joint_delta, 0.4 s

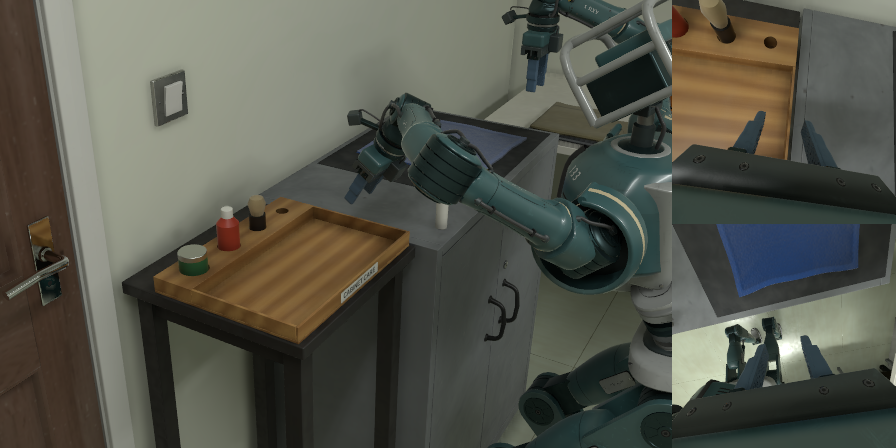R joints 155 59 -113 103 -50 115 -134, 327 -303 218, 0 0 -100, 0 -100 0, 46. L joints 138 44 -121 112 97 -66 58, 496 178 101, 50 -5 -86, -10 -100 -1, 51. Torso joints 258. Base. Camera -221 1447 767, 46 -76 -45, -85 -52 0

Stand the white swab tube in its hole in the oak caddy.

R500500500501500499500500 L538465553610537502578500 B500500500
